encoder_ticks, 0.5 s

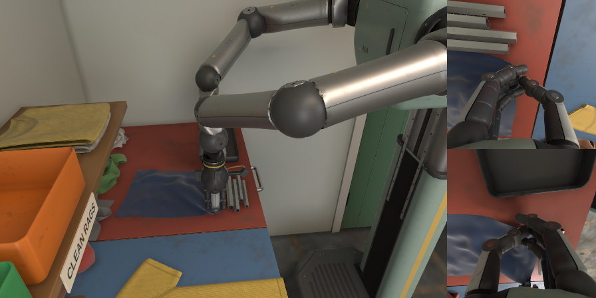R joints 81 24 -109 80 -66 -4 -32, 557 -144 841, 0 1 -100, -100 3 0, 0, tips 0 3 139, 23 -1 143, 0 11 149, -23 -2 143. L joints 80 14 -106 74 -70 -5 58, 562 74 844, 1 1 -100, 3 100 1, 0, tips 0 4 143, 23 1 143, 0 -12 147, -23 0 143. Torso joints 810. Base. Camera 577 799 1511, -5 -84 -54, -100 8 -3
2974,2322,812,2958,1292,2002,1687,0,0,3,139,23,-1,143,0,11,149,-23,-2,143,2957,2211,844,2887,1257,1986,2713,0,0,4,143,23,1,143,0,-12,147,-23,0,143,810,0,0,2048

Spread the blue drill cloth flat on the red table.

2978,2326,815,2965,1288,2003,1689,0,0,-2,142,23,3,145,0,3,146,-23,3,146,2952,2194,843,2863,1259,1990,2707,0,0,-6,137,23,1,143,0,2,142,-23,0,143,810,0,0,2048
